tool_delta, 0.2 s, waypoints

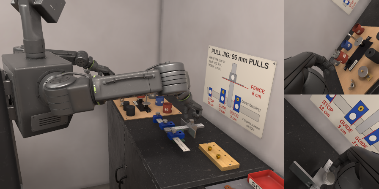R 234 471 1017, 0 100 -2, 93 1 37, 18, tips 12 18 104, 12 61 105, 6 37 62, -8 34 55, -18 33 49. L -197 401 1390, 19 94 28, -94 26 -23, 53, tips 12 -6 104, 20 -72 105, 5 -72 106, -8 -34 56, -18 -33 50. Base. Camera 561, 1 33 95, 100 -2 0

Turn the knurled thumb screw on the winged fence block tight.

R500500500499500456501t500499500i500501500m500500500r500500500l500500500 L500500500t500500500i500500500m500500500l500500500
